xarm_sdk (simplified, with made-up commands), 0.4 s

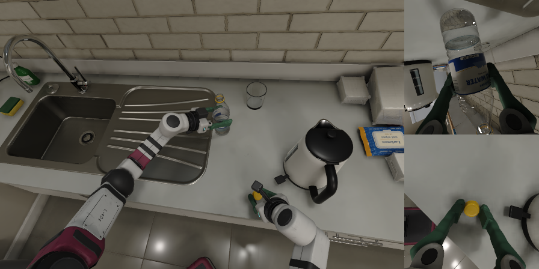R 516 169 28, 12 55 -83, 98 -21 0, 30. L 600 457 98, 90 -15 -41, 17 99 0, 57. Camera 332 88 741, 21 47 -86, 81 -58 -12
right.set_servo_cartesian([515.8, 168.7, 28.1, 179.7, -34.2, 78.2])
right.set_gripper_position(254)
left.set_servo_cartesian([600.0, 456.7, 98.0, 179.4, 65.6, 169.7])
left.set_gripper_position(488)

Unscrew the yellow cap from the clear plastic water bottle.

right.set_servo_cartesian([516.5, 169.2, 28.2, 180.2, -34.0, 77.8])
right.set_gripper_position(442)
left.set_servo_cartesian([599.9, 456.9, 94.8, 179.5, 65.6, 169.7])
left.set_gripper_position(795)
